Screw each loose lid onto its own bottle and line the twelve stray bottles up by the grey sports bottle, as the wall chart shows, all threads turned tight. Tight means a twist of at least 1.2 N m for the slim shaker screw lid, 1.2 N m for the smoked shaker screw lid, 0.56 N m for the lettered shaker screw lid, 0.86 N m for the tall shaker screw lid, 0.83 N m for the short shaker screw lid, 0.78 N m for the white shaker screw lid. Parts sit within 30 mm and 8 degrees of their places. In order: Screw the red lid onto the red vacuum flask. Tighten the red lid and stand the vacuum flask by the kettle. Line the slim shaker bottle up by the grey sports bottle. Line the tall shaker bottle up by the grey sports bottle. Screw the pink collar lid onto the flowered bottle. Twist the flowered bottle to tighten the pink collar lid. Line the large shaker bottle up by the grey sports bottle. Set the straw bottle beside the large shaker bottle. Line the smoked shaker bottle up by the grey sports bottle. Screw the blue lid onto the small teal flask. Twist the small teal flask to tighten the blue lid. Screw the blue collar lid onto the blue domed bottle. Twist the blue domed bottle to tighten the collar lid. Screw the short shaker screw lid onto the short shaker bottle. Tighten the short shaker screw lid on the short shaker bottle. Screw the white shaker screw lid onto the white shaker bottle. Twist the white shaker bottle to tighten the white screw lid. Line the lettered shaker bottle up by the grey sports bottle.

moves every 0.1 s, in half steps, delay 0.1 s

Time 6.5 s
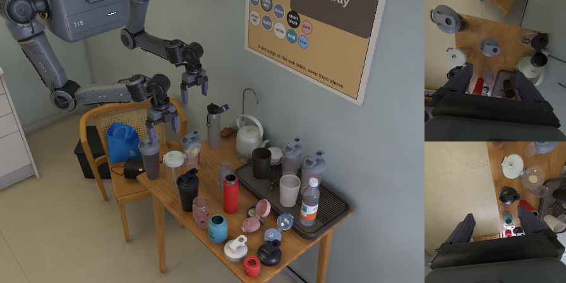C539 R445753576500600500577500564094e357716590 L472758647500600500577500564094e402710704

hold
B501500503
B503499510
B506498521
B509497532
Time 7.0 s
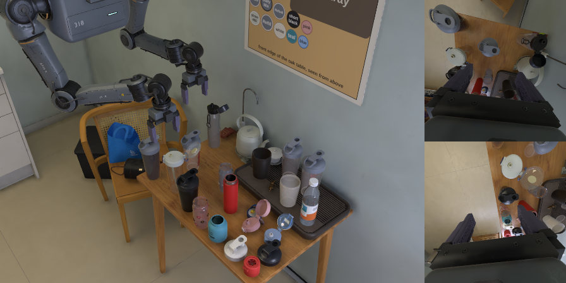C539 R447753577500600500575500567094e359716588 L472758649500600500575500567094e401710704

B511497541
B513497549
B516496558
B518495565
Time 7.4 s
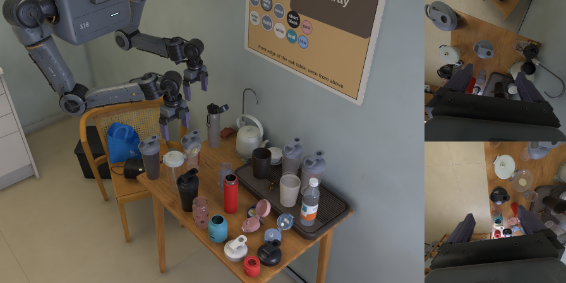C539 R457753583500600500566500575094e367716583 L473758657500600500566500575094e396710703

B519495569
B521495573
B522495577
B522495578
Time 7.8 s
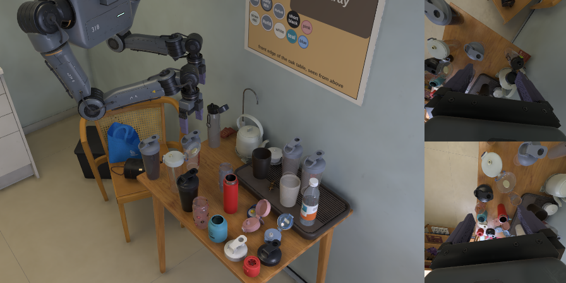C539 R473753594500600500548500588094e384716575 L472758670500600500548500588094e387710698

B521495578
B521495576
B520495573
B519495568
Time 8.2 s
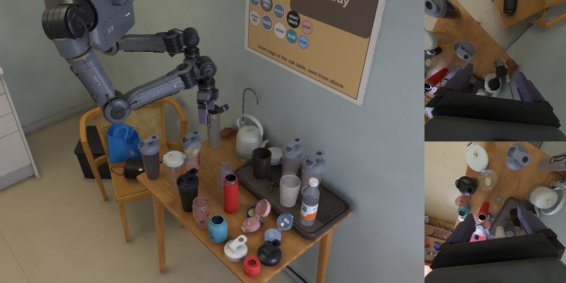C539 R488753613500600500523500597094e410716571 L467758686500600500523500597094e377710689

B517495563
B516496557
B514497549
B511497539
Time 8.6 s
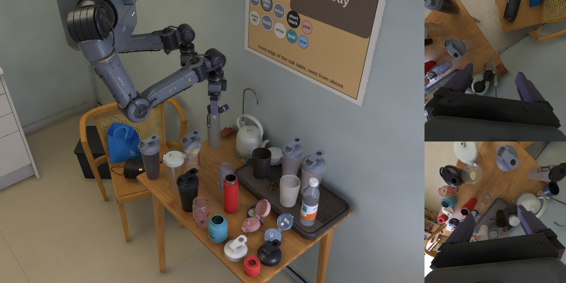C539 R495753626500600500507500600094e422716572 L462758694500600500507500600094e373710684

B508497529
B505498520
B502499510
hold
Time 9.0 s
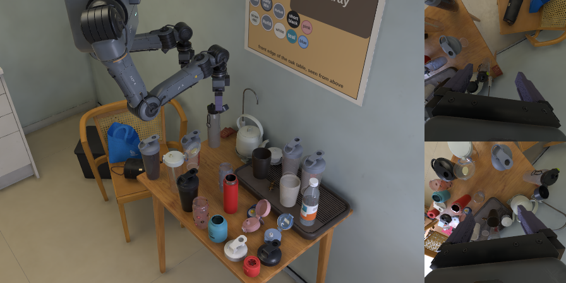C539 R497753632500600500499500600094e431716573 L459758698500600500498500600094e371710680

hold
hold
hold
hold
R509502498499498496500
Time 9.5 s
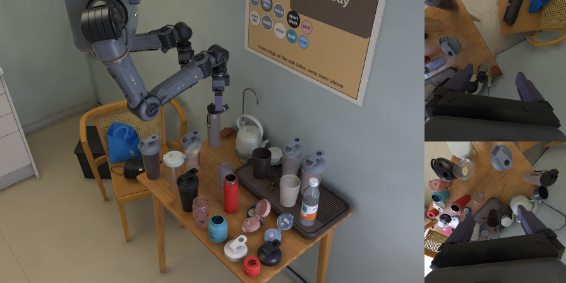C539 R497753632500600500499500600094e431716573 L458758698500600500499500600094e371710680

R524504495496492489500
R541508490493484482500
R560512486493476474500
R577514481490466467500
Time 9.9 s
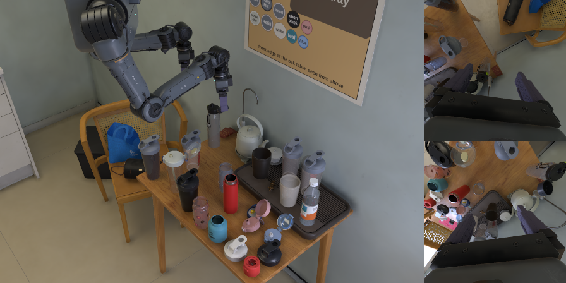C539 R506755630514599497487505599094e436715568 L458758698500600500499500600094e371710680

R590512477487460463500
R601512473485452462500
R603516466483446464500e563472431
R601520455482442466500e567462420
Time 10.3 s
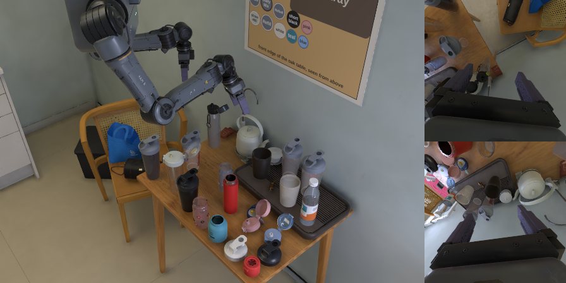C539 R527758625542591496457524587094e448711556 L458758698500600500499500600094e371710680

R596522440481438474500e566452413
R588526420479436484500e562442413
R576530395477438491500e557432409
R559530369477444502500e551424408
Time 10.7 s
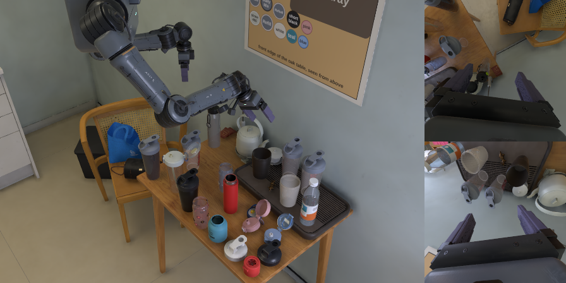C539 R547764608555583505428544553094e463698537 L459758698500600500499500600094e371710680

R542526343479452512500e542418411
R524516319481462523500e530416412
R499508292482474529500e517414414
R476502277485486534500e504416417
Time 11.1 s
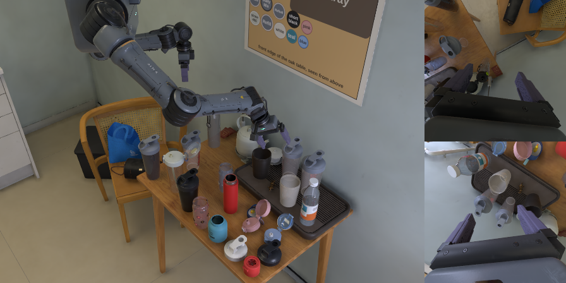C539 R552768568540591506410538523094e470679517 L459758698500600500499500600094e371711680

R455490277487496536500e495422425
R441478294491504535500e488432436
R434468320496510532500e484440446
R434464350498514528500e482446456
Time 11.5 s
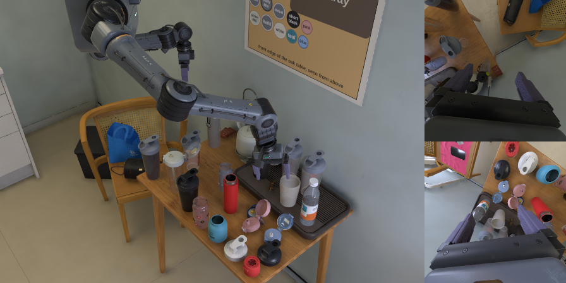C539 R541764522516599500404515522094e467664501 L458758698500600500499500600094e371710680

R438466381501514525500e482458466
R448470412502514519500e485468474
R461478439502510513500e487478481
R478486467501506506500e494486489
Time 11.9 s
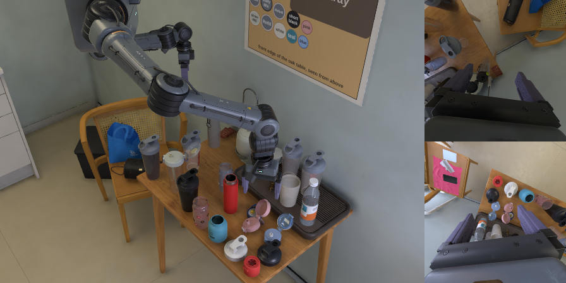C539 R530757501502600500405501532094e463656495 L458758698500600500499500600094e371710680

R490496488e499494496
Re502500500
hold
hold
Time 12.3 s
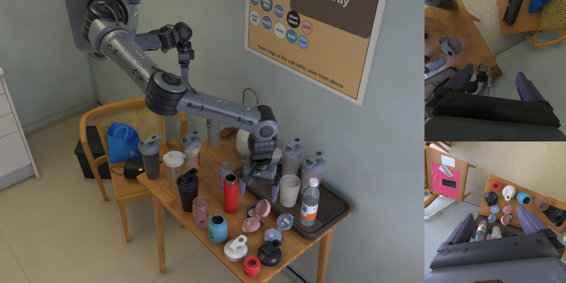C539 R528756499500600500405500533094e462655494 L458758698500600500499500600094e371710680

hold
L504500499500502498500
L519496498503508495500
L542492494505518487500e511506518
L565486493509530477500e517508528
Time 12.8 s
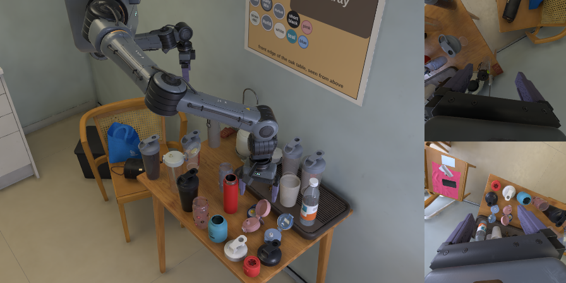C539 R528756499500600500405500533094e462655494 L463757697505600502506498600094e372711682

L582478486514540472500e522508535
L597468477517548465500e526508544
L609458467522558460500e533508551
L615446456528566455500e538508557
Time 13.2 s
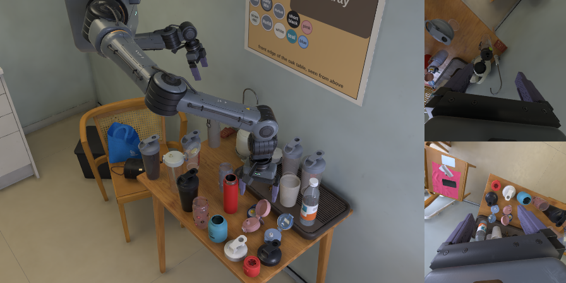C539 R528756499500600500405500533094e462655494 L484750693532594508538479590094e378713693

L615434444533570449500e543504562
L608426430539574447500e548498567
L596418419546576444500e551492571
L579416410552578443500e551484573
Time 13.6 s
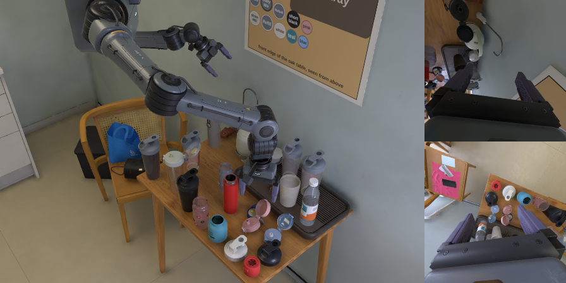C539 R529756499501600500405501533094e462655494 L508735679570572505562437547094e389713709

L555416407557576440500e551476580
L531420406559572438500e552468586
L505430413561568439500e552460586
L485438423562562437500e550450586
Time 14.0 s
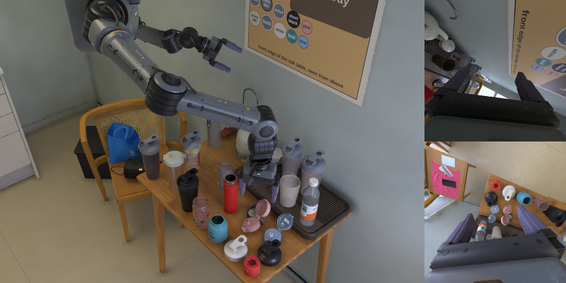C539 R528756499500600500405500533094e462655494 L516719661591541488540409488094e398708722

L466450436562556437500e547444581
L453460452561550439500e542438576
L441470470557542440500e537434571
L436478485553536441500e530432563
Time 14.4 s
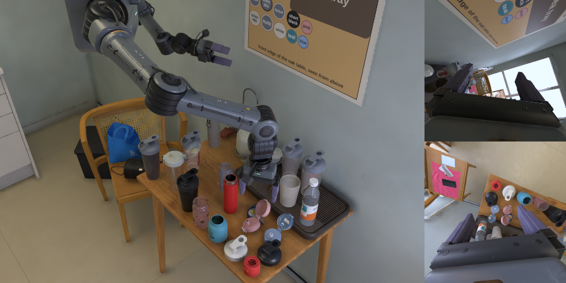C539 R529756499500600500405500533094e462655494 L508709648592510462483422440094e408697739

L433484499548530446500e523432556
L435486509543526449500e517434548
L437488518538522453500e512438541
L442490523531516457500e507444534
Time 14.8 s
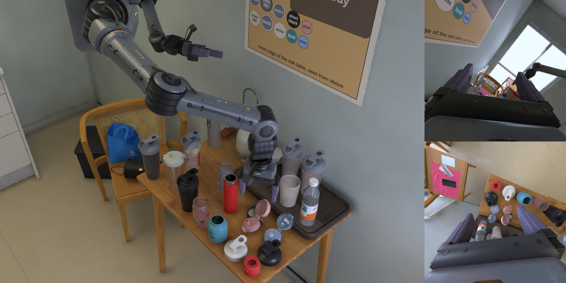C539 R528756499500600500405500533094e462655494 L491705649580491441441467426094e413678754

L448490524526512464500e505450527
L459492522520510471500e502458521
L467494520517508477500e502468513
L476496516512504482500e500476510
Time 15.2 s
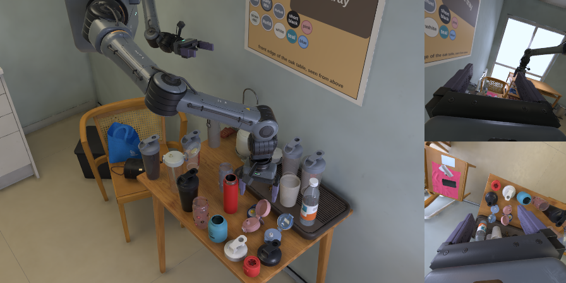C539 R528756499500600500405500533094e462655494 L482704654573484433432492427094e414670758

L486496509506502489500
L493498503
hold
hold
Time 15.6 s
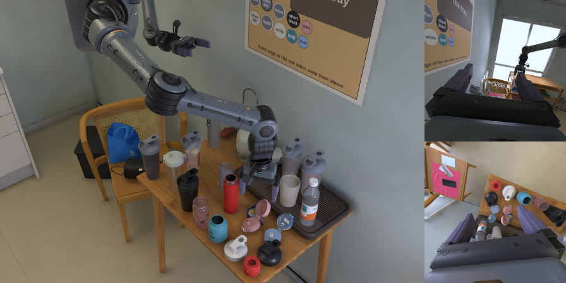C539 R529756499500600500405500533094e462655494 L479703656571482431430500428094e413667760

hold
R500504500 L500504500
R500512500e502514502 L500512500e502512500
R500520500e502524500 L500522500e502522500
R500530502e502532500 L500528500e500530502
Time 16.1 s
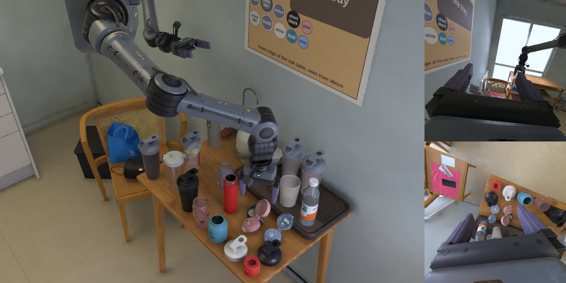C539 R529758499500600500405500533094e463656494 L479705656571482431430500428094e414668760

R500538500e502536500 L500536500e500536500
R500546500e504542503 L500546500e500542498
R500546500e503542505 L500548498e500544498
R500538500e502538502 L500538500e500538500
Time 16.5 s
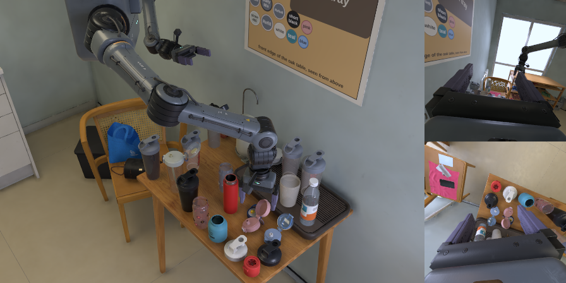C539 R529769499500600500405500533094e463667495 L479715655571482431430500428094e414679759

R500534500e502536500 L500534500e500534502
R500534500e500534500 L500534500e500534502
R500536500e502536500 L500538500e500536500
R500536500e502536500 L500536500e500536500
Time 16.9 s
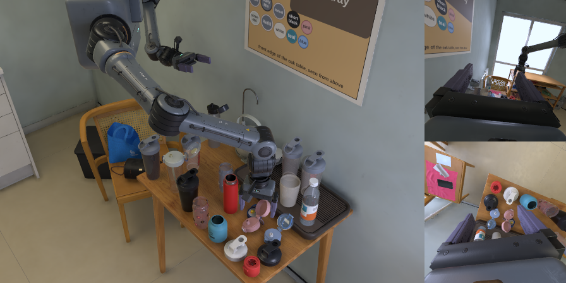C539 R529777499500600500405500533094e463675495 L479723656571482431430500428094e414686759

R500536500e502536500 L500536500e500536502
R500536500e500538500 L500536500e500536502
R500536500e500538500 L500536500e500536502
R498536500e500536500 L500536500e500536502
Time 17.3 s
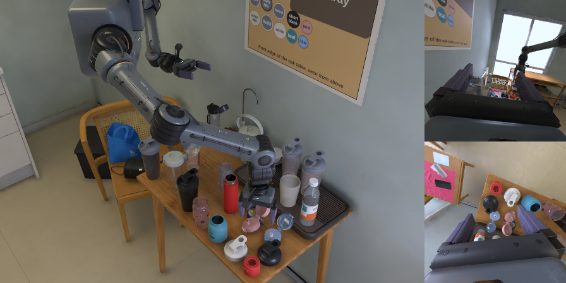C539 R529784499500600500405500533094e463681495 L479730656571482431430500428094e414693759

R500536500e502536500 L500536500e500536502
R500536500e502538500 L500536500e500536502
R500538500e502540502 L500538500e500538500
R500536500e502536500 L500536500e500534500
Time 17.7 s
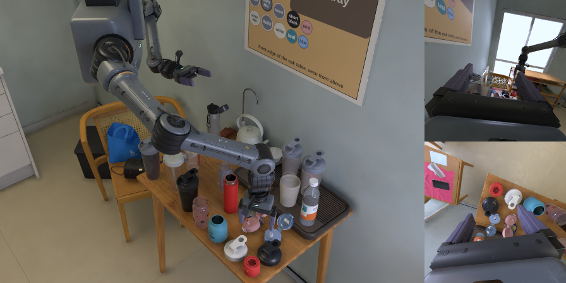C539 R529792499500600500405500533094e463689495 L479739656571482431430500428094e414701759

R500534500e502534500 L500534500e500534502
R500536500e502536500 L500536500e500536502
R498536500e500538500 L500536500e500536502
R500534500e500536500 L500534500e500534502
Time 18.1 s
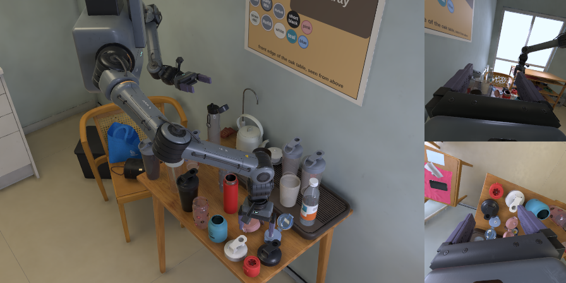C539 R529801499500600500405500533094e463699495 L479748656571482431430500428094e414711759

R500534500e502536500 L500534500e500534502
R500534500e502536500 L500536500e500536500
R500536500e502536500 L500536500e500536500
R500536500e502536500 L500536500e502536500
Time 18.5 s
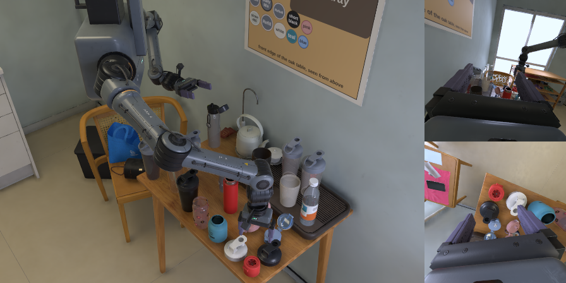C539 R529808499500600500405500533094e463705495 L479754656571482431430500428094e414717759

R500536500e502536500 L500534500e502534502
R500536500e500536500 L500534500e500536502
R500532500e500536498 L500532500e500534502
R500524500e498532498 L500524500e499528504
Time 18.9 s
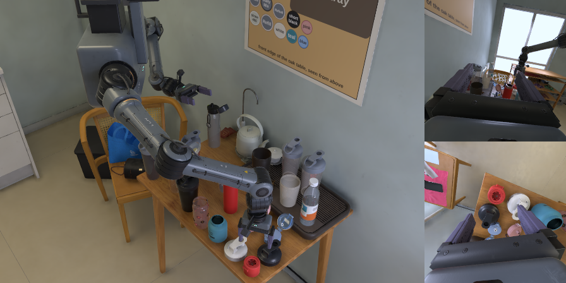C539 R529816499500600500405500533094e463713495 L479762656571482432430500428094e414725759

R500514500e500520498 L500514500e500518502
hold
hold
hold
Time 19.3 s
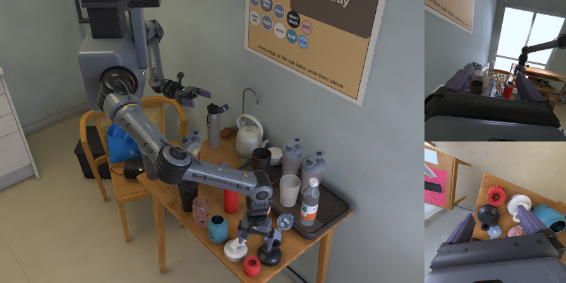C539 R529818499500600500405500533094e463717494 L479765656571482432430500428094e414729760

hold
L500502500
R500504500500500500488
R498512498
R495528497
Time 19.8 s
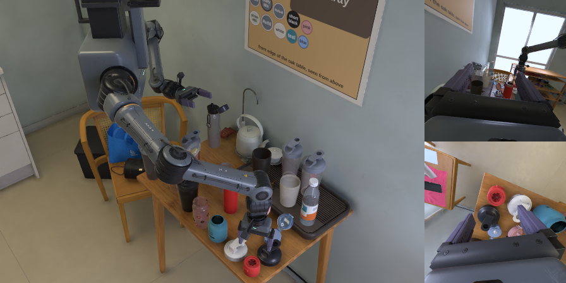C539 R529819499500600500405500533094e463717494 L479765656571482432430500428094e414729760

R491552494500502502500
R489572492
R491578494500502500500
R493574495
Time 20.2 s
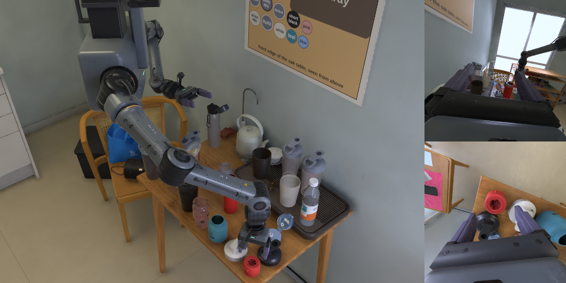C539 R527833498499600500406499534082e465725499 L479765656571482432430500428094e414729760

R496560497
R500544500
R502532500
R500522498
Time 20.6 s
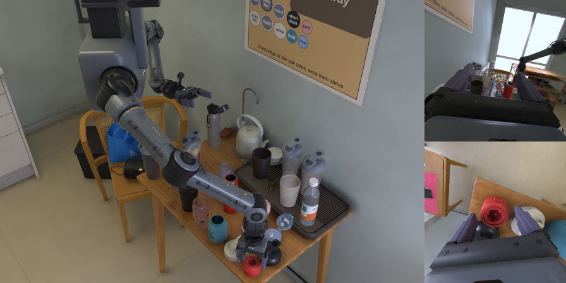C539 R526844497499600500406499534082e467731505 L479765656571482432430500428094e414729760

hold
hold
R500500500
hold
R500500500500500500460
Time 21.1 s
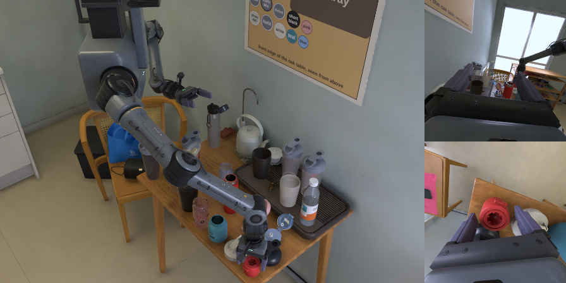C539 R526846497500600500406500534082e467732506 L479765656571482432430500428094e414729760

R500500500500500500460
R500500500500500500460
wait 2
R500500500500500500460
R500500500500500500460
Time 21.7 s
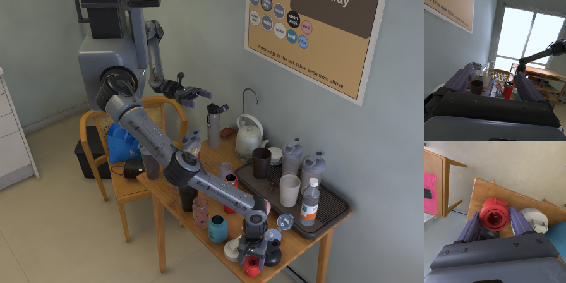C539 R526846497500600500406500534061e467732506 L479765656571482432430500428094e414729760

R500500500500500500490
R500500500500500500490
R500500500500500500490
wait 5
R500490500
R500476500
R500460498500492500500
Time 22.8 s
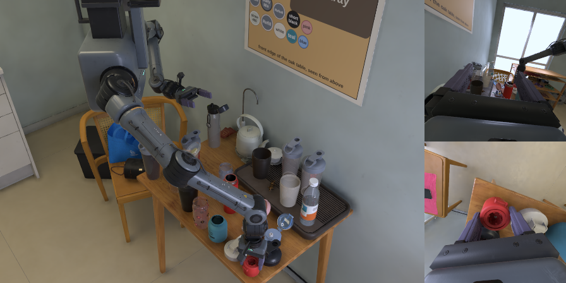C539 R526845498500600500406500534060e467732505 L479765656571482432430500428094e414729760

R500446498500478500500
R491434496502454500500
R480430490502430500500
R474432487500418500500
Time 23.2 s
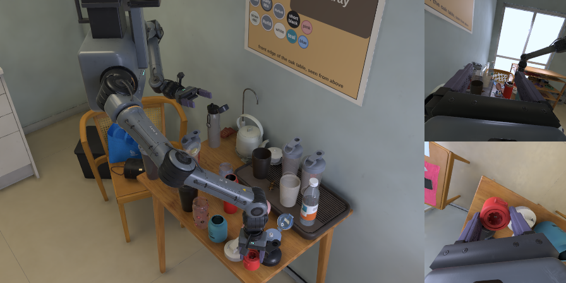C539 R525831497500600500400500508060e461721495 L479765656571482431430500428094e414729760

R474438489500414500500
R475442491500410502500e476452469
R479444492500410502500e476454475
R480444490502412500500e474460476
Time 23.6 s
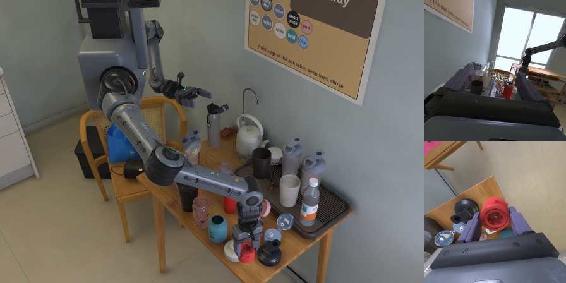C539 R519818494500600500417500444060e455711487 L479765656571482431430500428094e414729760

R478444489502412500500
R477446491500412500500
R477444491500410500500
R478440489500410502500
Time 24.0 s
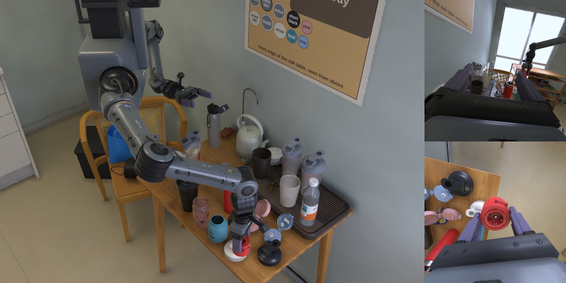C539 R515807492500600500462500407060e450705483 L479765656571482431430500428094e414729760

R476438489500414502500
R478440489502424500500
R480444490502436500500
R483456493500454500500
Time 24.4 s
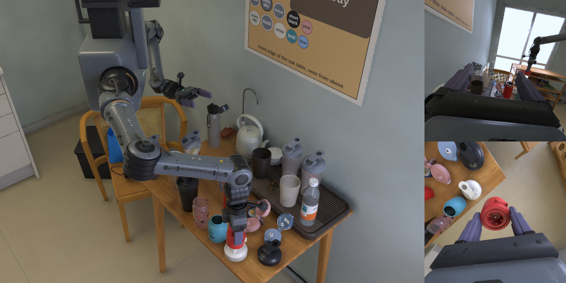C539 R509792489500600500531500405060e440699479 L479765656571482431430500428094e414729760

R489472496500474500500
R496488499500488500500
hold
R500500500
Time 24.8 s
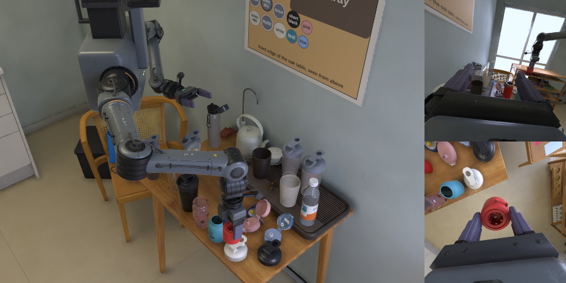C539 R507786489500600500548500412060e438698478 L479765656571482431430500428094e414729760

hold
B499501500
B496506503
B490515508
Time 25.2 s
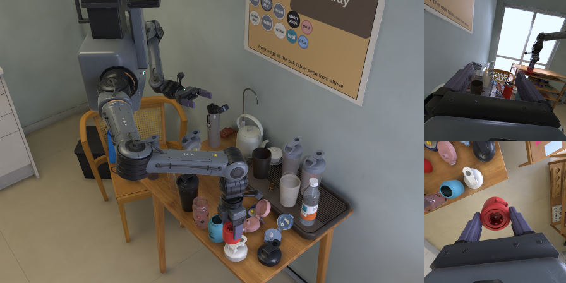C539 R507786489500600500548500412060e438698479 L479765656571482432430500428094e412729761

B483525515
B477535520
B472543524
B468548527
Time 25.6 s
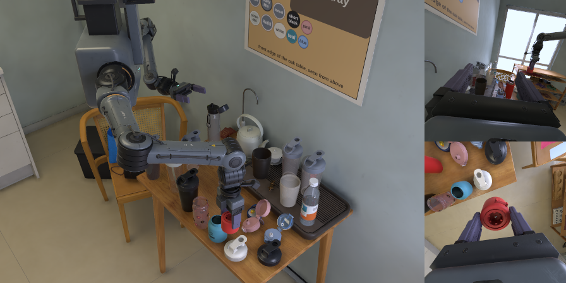C539 R505786506500600500552500415060e436698495 L469765672574482435434500425094e395729775

B465550528
B465551528
B466549528
B469545526
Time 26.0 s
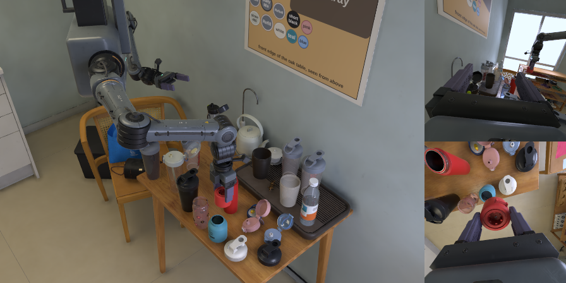C539 R498787538500600500559500419060e431698521 L448765700579483442441500419094e365729796

B474539523
B479532518
B485522512
B492511506
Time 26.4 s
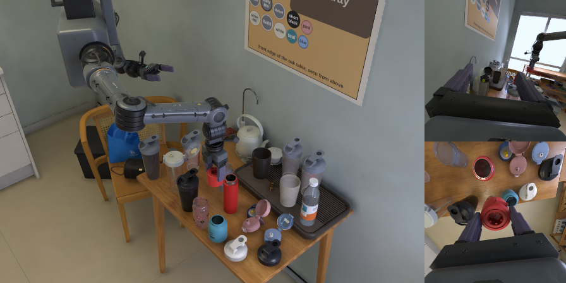C539 R492787561500600500564500424060e426698537 L431765719583483447446500416094e345729808

hold
hold
hold
hold
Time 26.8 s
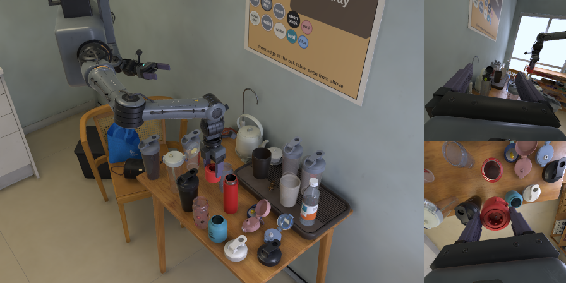C539 R491786562500600500565500424060e426698538 L430765720583482448447500415094e344729809

hold
hold
hold
R501500496
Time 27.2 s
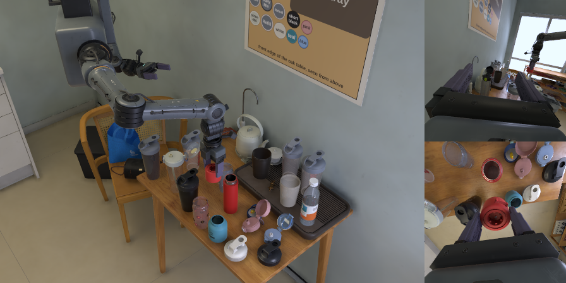C539 R491787563500600500565500424060e426698538 L429765720583482448447500415094e344729809

R502500492
R500500490500502500500
R500498492
R501498496
